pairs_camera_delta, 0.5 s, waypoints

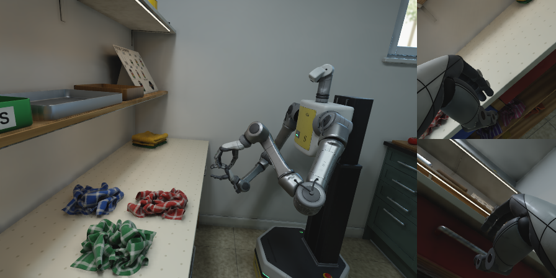R 28 214 1514, -100 -1 4, 0 -96 -26, 42, tips 14 22 134, 25 80 135, 6 79 135, -11 80 132. L 79 128 1117, -20 94 28, 96 25 -15, 26, tips 15 -30 134, 25 -72 136, 7 -72 135, -11 -72 132. Base. Camera 1313, 7 -96 -26

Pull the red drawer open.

R: position x=-53 y=-6 z=-1 rotation rx=+0.0 ry=+0.1 rz=-0.1 grip=+1 thumb thumb_x=+0 thumb_y=+0 thumb_z=+0 ring ring_x=+0 ring_y=+0 ring_z=+0 | L: position x=+0 y=+0 z=+0 grip=+1 thumb thumb_x=+0 thumb_y=+1 thumb_z=+0 index index_x=+0 index_y=+0 index_z=+0 middle middle_x=+0 middle_y=+0 middle_z=+0 ring ring_x=+0 ring_y=+1 ring_z=+0 | base forward=+0 left=+0 turn_left=+0.0
